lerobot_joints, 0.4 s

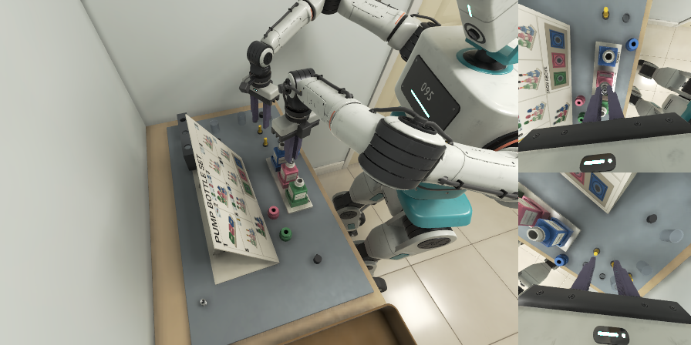R joints 109 38 -122 87 107 -72 -3, 520 -239 117, 0 1 -100, 71 -71 0, 43. L joints 110 5 -110 88 112 -74 16, 432 -29 158, 0 0 -100, -87 -50 0, 13. Torso joints 366. Base. Camera 541 467 754, -1 -59 -81, -100 3 -1
{"right_j1.pos": 108.9, "right_j2.pos": 38.1, "right_j3.pos": -121.6, "right_j4.pos": 86.9, "right_j5.pos": 106.9, "right_j6.pos": -71.6, "right_j7.pos": -3.0, "right_grip.pos": 34, "left_j1.pos": 110.3, "left_j2.pos": 4.8, "left_j3.pos": -109.7, "left_j4.pos": 87.6, "left_j5.pos": 111.6, "left_j6.pos": -74.1, "left_j7.pos": 16.1, "left_grip.pos": 10, "t1.pos": 366.4, "forward.pos": 0.0, "left.pos": 0.0, "turn_left.pos": 0.0}

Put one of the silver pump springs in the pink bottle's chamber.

{"right_j1.pos": 108.9, "right_j2.pos": 38.1, "right_j3.pos": -121.6, "right_j4.pos": 86.9, "right_j5.pos": 106.9, "right_j6.pos": -71.6, "right_j7.pos": -3.0, "right_grip.pos": 34, "left_j1.pos": 108.9, "left_j2.pos": 4.7, "left_j3.pos": -110.5, "left_j4.pos": 87.9, "left_j5.pos": 110.3, "left_j6.pos": -72.9, "left_j7.pos": 16.7, "left_grip.pos": 7, "t1.pos": 366.4, "forward.pos": 0.0, "left.pos": -0.1, "turn_left.pos": 0.0}
